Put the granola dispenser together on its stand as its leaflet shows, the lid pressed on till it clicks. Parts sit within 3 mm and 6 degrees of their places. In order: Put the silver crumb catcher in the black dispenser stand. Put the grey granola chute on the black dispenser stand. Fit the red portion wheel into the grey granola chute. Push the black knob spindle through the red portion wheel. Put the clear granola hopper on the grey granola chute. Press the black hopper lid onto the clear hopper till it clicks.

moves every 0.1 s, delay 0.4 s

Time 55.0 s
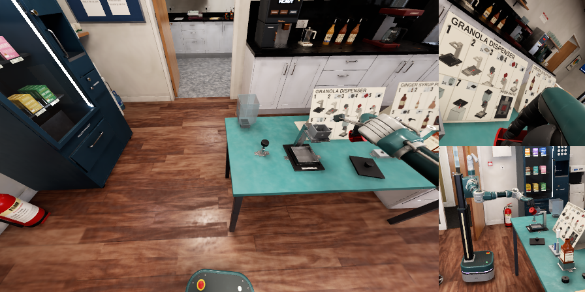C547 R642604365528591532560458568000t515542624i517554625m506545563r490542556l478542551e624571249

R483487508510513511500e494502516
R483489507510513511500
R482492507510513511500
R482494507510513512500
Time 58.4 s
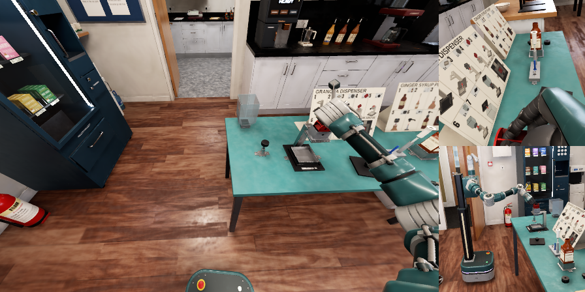C547 R617602379505572569600501492000t515542624i517554625m506545563r490542556l478542551e613583270

R498505499
R499505499
R499505498
R499504498t505517493
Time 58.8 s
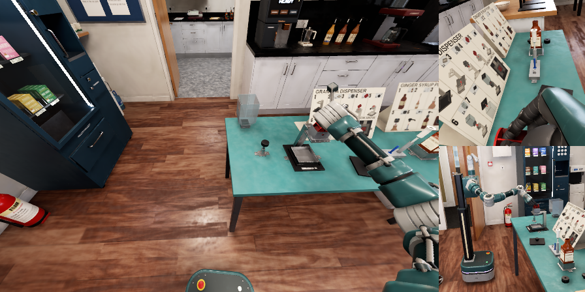C547 R617604379505572569600501492000t515542624i517554625m506545563r490542556l478542551e613584269

R499504499
R499505499
R499506499
R499504499
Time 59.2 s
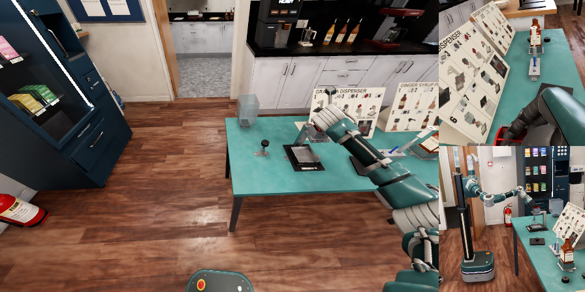C547 R617607379505572569600501492000t515542624i517554625m506545563r490542556l478542551e612585269

hold
hold
Rt502509497i501492497
Rt499500500i500499500
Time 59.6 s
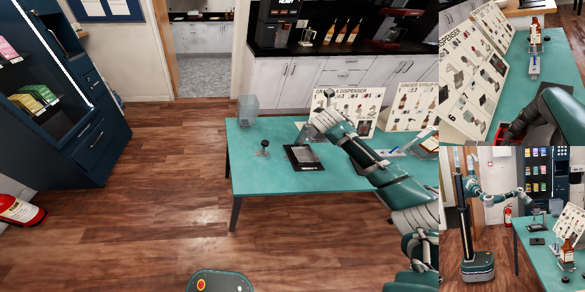C547 R617609379505572569600501492000t516542624i517553625m506545563r490542556l478542551e612586269

Rt500499500i500501500
Rt500498500i500501500
Rt501498500i500502500
Rt501498500i500503500
Rt500494500i499506500m500498503r500500503l500498503
Ri499504500m500498504r500499504
Rt499496500m500499508r500498507l501498506
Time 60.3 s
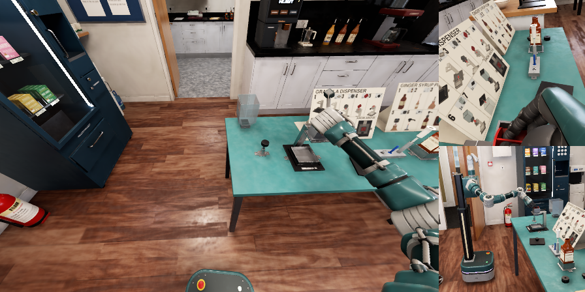C547 R617609379505572569600501492000t516540625i517555626m506545563r490542556l478542551e612586269

Rl500500504
R499497498r500500504l501500502
R498494496m500500502r500500502l500500502
R498490494m500500502r500500502
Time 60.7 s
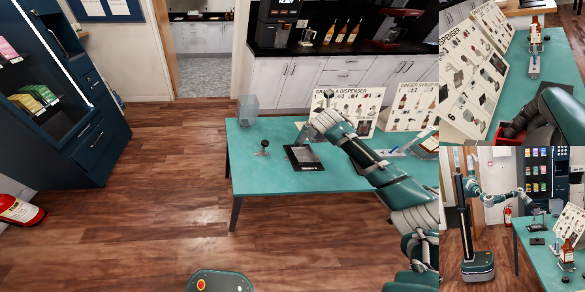C547 R617609379505572569600501492002t516535624i516560625m507543566r490542558l478540553e612586269

R498485492m500500502
R499479490r500500502l500500501e506490496
R499473489e507488496
R498472490m500500501l501500501e506489496
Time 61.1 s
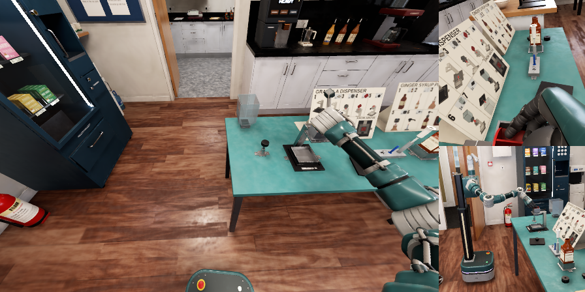C547 R617609378505572569600501492003t515533624i516560626m507543572r490541564l479540557e612586268

R498477492
R498484495
R499493497l500499501
hold
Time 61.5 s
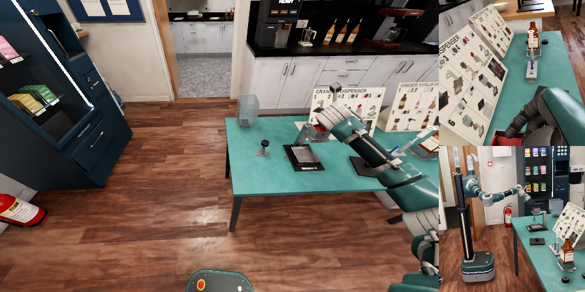C547 R617601375505572569600501492003t515533624i516560626m507543574r490541566l478540558e615582267

hold
hold
Rt500498500i500503500
Rt499489502i500514502m499501511
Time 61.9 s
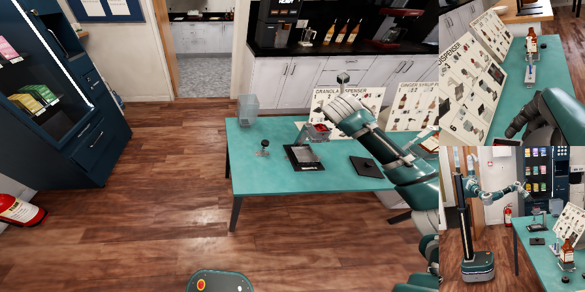C547 R617594373505572569600501492003t515533624i516560626m507543574r490541566l479539559e616580266

Rt499473502i500527502m498513533
Rt500462500i503536500m498542547
Rt501466496i505529497m499554538
Rt501479496i506519496m502548517
Ri505508498m502528502
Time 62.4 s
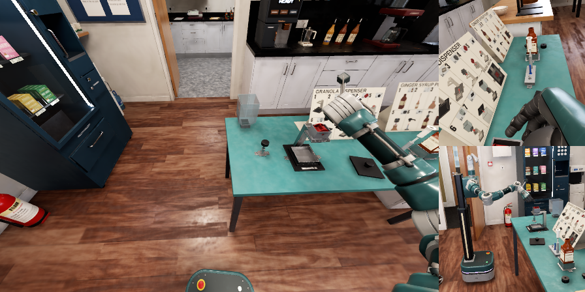C547 R617594373505572569600501492008t515530625i516565626m506543577r490541566l479539560e616580266

hold
hold
R494499500500496499500t500507501i501494501m500493500
R489499502499491499500t500511501i500489501m500488500
